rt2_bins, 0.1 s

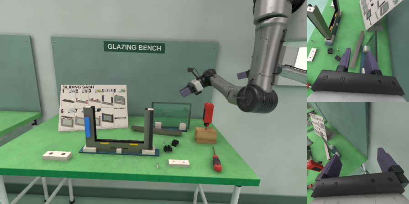R 329 -116 366, 85 40 -34, 42 -91 0, 94. L 379 317 270, 42 73 -54, 87 -50 -1, 37. Base. Camera -320 907 455, 84 -48 -26, -49 -87 4

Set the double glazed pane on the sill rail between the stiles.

0 128 128 128 128 128 128 0 145 128 121 120 131 129 155 128 128 128
